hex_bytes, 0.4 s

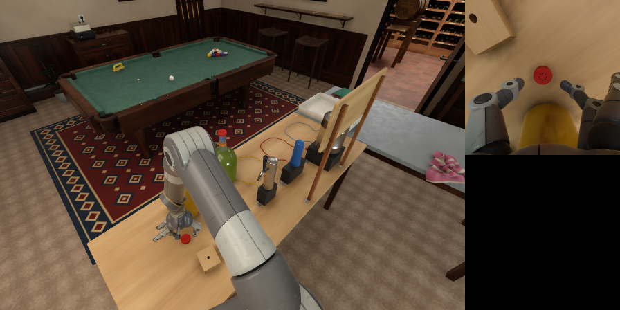R -226 966 517, 0 100 0, -100 0 -4, 71, tips 0 -48 176, 30 125 157, 0 46 178, -30 122 159. Base. Camera 1027, 0 67 74, 100 0 0

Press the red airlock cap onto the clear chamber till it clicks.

7F980789D8008008008DA8008258008007FA80C8007C87F98007EA816800800800
